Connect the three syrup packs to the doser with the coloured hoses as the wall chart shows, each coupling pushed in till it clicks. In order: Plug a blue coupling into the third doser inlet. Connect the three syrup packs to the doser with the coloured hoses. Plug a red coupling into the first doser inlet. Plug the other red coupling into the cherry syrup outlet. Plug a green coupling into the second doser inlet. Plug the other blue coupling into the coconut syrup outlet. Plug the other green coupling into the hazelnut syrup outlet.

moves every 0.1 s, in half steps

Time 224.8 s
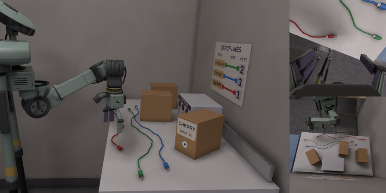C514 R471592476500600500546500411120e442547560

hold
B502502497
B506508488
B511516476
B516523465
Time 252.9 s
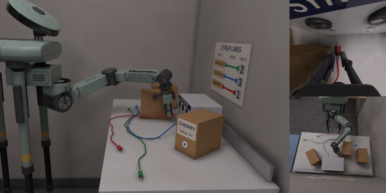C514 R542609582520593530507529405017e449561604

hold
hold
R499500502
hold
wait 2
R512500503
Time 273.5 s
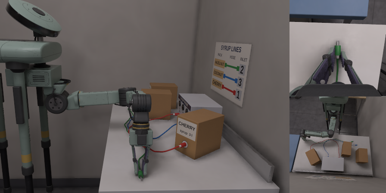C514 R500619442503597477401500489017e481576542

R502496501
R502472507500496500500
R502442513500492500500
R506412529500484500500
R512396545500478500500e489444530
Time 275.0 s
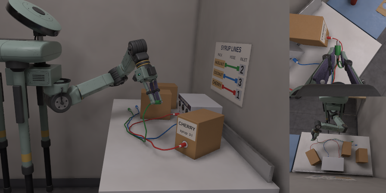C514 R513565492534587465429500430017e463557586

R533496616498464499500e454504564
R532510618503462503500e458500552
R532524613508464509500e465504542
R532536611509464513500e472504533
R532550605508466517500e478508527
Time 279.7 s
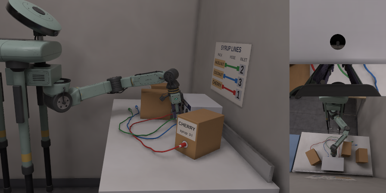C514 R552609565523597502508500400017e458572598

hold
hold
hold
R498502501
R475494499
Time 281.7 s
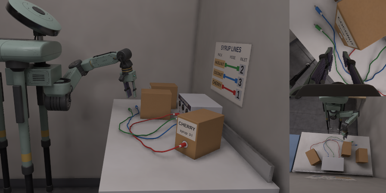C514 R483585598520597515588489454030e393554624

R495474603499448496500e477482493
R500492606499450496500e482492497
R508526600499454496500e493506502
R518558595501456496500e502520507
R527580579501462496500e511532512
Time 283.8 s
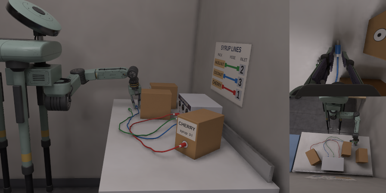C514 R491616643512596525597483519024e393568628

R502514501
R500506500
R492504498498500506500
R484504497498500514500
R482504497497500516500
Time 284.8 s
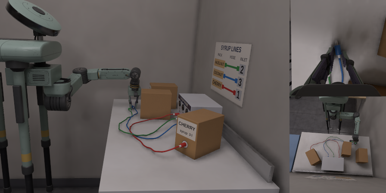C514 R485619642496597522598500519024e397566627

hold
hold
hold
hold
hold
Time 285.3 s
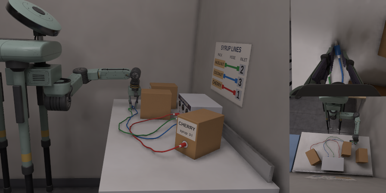C514 R485619642496598522598500519024e397566627

R498502499
hold
hold
hold
hold
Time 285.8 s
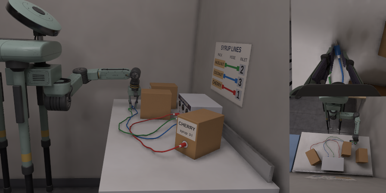C514 R485619642496598522598500519024e397566627

hold
hold
R500502500500500500476
hold
hold
hold
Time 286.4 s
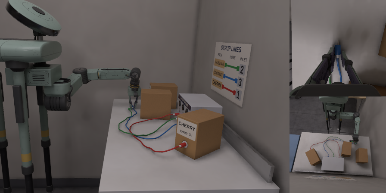C514 R484619642495598522598500519018e397566627

hold
hold
R502496501
R499474498501508498500
R496448493500518500500e489472495
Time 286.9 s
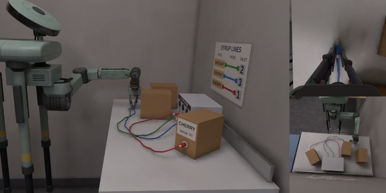C514 R485617642496598522599500517017e397566627

R491434481500534500500e477466493
R486436469500550500500e468474495
R481450463500558500500e461486497
R481460459500562500500e459496498
R479474457499562502500e463504500
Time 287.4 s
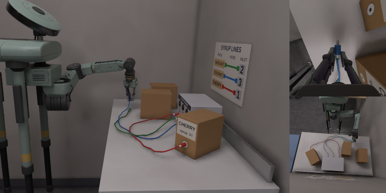C514 R481602635506597522597499476017e388560626

R478484454499560502500e465510500
R479494452499560502500e466518503
R480500453500560500500e468524503
R483506451498562499500e474528503
R485512452498562501500e478532504
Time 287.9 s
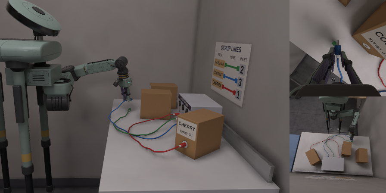C514 R475600620518597515564500423017e378565626

R491518454499562502500e488534505
R498524456499560502500e498534506
R507528460500558500500e507536506
R518530466498554499500e517536507
R532524476498542499500
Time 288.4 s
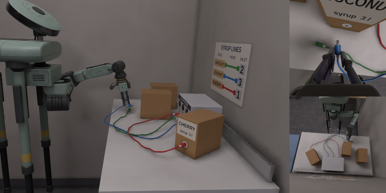C514 R475606610522597504518500402017e378574628

R539516486500528500500
R531510494500514500500
R517504499
hold
R502500501
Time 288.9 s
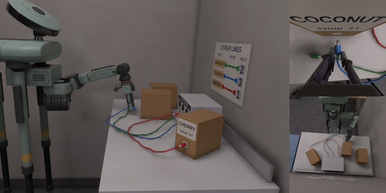C514 R482609607523597499500499400017e385577629

hold
hold
R511498499
R519498499
R519498499
R515498500
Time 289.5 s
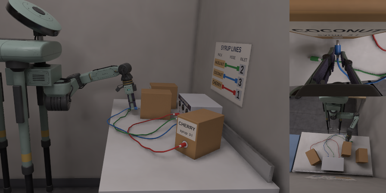C514 R485609607523597499500499400017e388576629

R514500502
R515500500504500499500
R518500497516500501500e520474497
R520500495525500499500e520462495
R521500500505500497500
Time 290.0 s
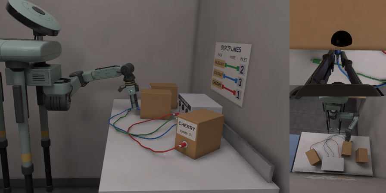C514 R489608607521597510500510400017e393571628

R524500503478500498500
R524502505464500496500
R518502503468500497500
R509502498495500496500
R507500496520500497500
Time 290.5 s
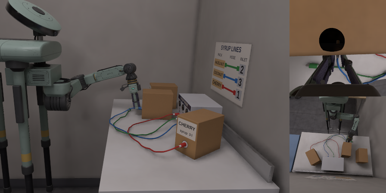C514 R492608608522597491500491400017e394578629

R507500496520500497500
hold
hold
R509500498503500497500
R509500496515500498500
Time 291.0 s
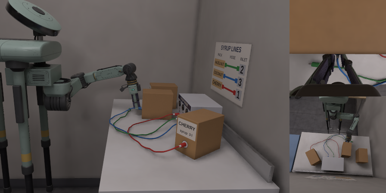C514 R492608607522598500500500400017e395575629

R509500496524500497500
R509502498505502497500
R510500501478502498500
R510500503463500498500
R508502502468500497500
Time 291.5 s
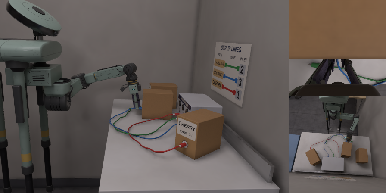C514 R492608608521598495500495400017e395577629

R506500500495500496500
R507500496521500498500
R509500496521500500500
hold
hold
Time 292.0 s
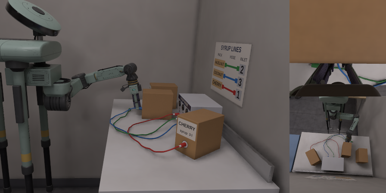C514 R493608607521598500500500400017e396576629

R502500499
R496500499
hold
hold
R498500499500500500513
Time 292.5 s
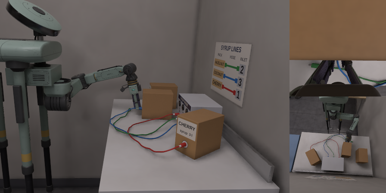C514 R493609607522597500500500400017e395576629

hold
R498500499
hold
R498496499
R491476502500494500500
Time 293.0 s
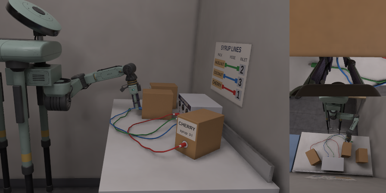C514 R492608607522597500501500400030e395576629

R484456504500484500500
R480448505500468500500e487462496
R481456509500452500500e485454494
R484468512500444500500e490458493
R490480512500442500500e493466494
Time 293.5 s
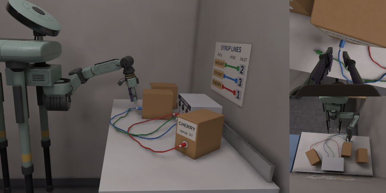C514 R487597609521597508534500406030e392567628

R492488512500442500500e500470494
R492494512500442500500e504470493
R495498511500442500500e504472493
R495498511500442500500e509474492
R495502511500444500500e510476493
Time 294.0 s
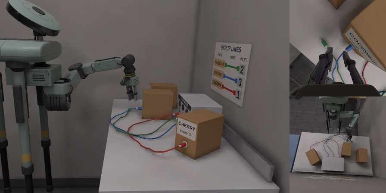C514 R486595612515597517575500434030e393559626

R494502513500442500500e510478493
R494506513500442500500e510480493
R494510513500444500500e510486495
R496512515500444500500e512488495
R495516517500442500500e514490496
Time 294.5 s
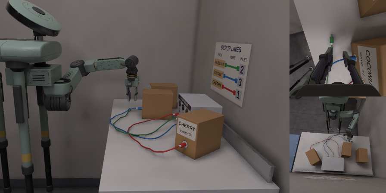C514 R484597616502597522599500489030e396554624

R495524517500446500500e509496498
R493528517500450500500e508502500
R493532517500460500500e504504501
R496532515500472500500
R497524512500486500500
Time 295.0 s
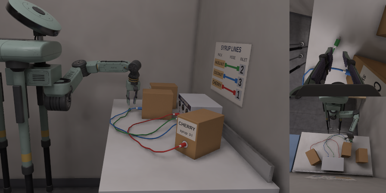C514 R482604620493597521596500528030e398554624

R498516506
hold
R499502502
hold
hold
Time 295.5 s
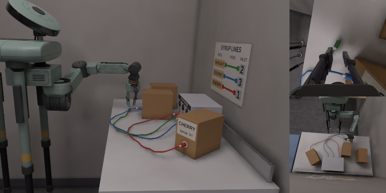C514 R482607622493597521595500532030e398555624

R496502501500510500500
R491502504500520500500
R488504505500526500500
R490506505500528500500
R492510506500530500500
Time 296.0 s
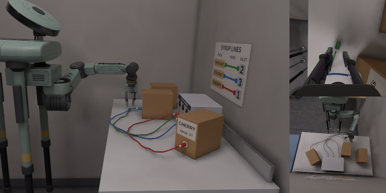C514 R480608623497597522599500514030e394558625

R494512507500530500500
R494514505500530500500e476510503
R496516505500528500500
R498524506500522500500
R498534508500512500500
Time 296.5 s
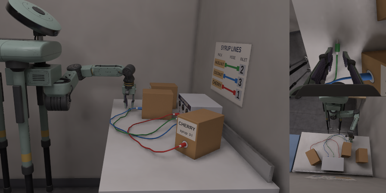C514 R479613624503597522599500488030e389562626

R498534506500506500500
R499526502
R500516500
R500508500
hold
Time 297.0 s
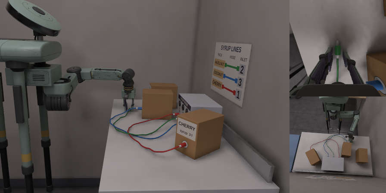C514 R478619625503597522599500485030e388565627

hold
R500500500500500500470
hold
hold
hold
hold
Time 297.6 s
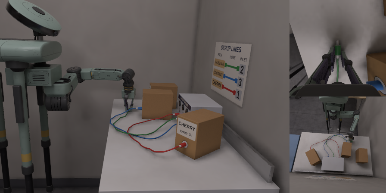C514 R478619625503597522599500485017e388565627

hold
hold
hold
R500496500
R499474504500506500500e495484496
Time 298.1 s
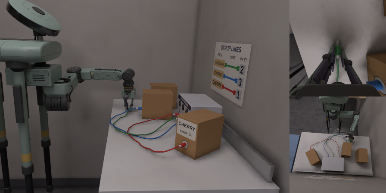C514 R478618625503597522599500485017e388565627

R502448509500514500500e493474494
R504434522500528500500e489478495
R506432537500544500500e487488496
R507444548500554500500e486498498
R508462552500556500500e489506501
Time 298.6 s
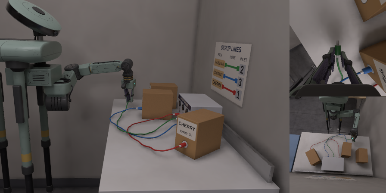C514 R479603632510598520589500455017e385561626

R511478555500556500500e493516504
R512488558500554500500e499518504
R512500558502554499500e505522506
R517508557502556499500e507526506
R519516556502556501500e519524506
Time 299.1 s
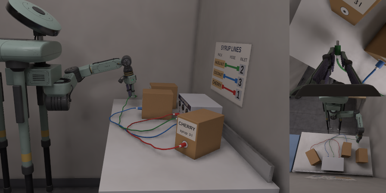C514 R483600648519597511554499416017e386566627

R526524553502556501500e532524505
R536530548501554498500e538528505
R544532542501546498500e551520502
R548526529502534501500
R547520516502522501500
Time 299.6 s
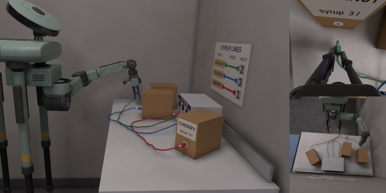C514 R493608660522598501511499401017e398572628

R534508506502510499500
R520502502
hold
hold
hold
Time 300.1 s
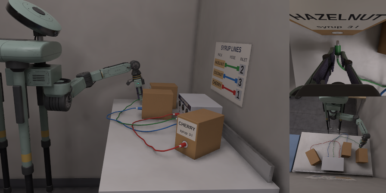C514 R498609661523597501507500400017e403573628

R500500500
hold
R508500502
R520498502
R525498501
R520500502502500501500
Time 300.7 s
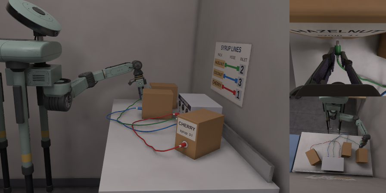C514 R501609662522597501507499400017e407573627

R514500502
R512500501
R516500501508500500500
R520500497523500500500
R521500500
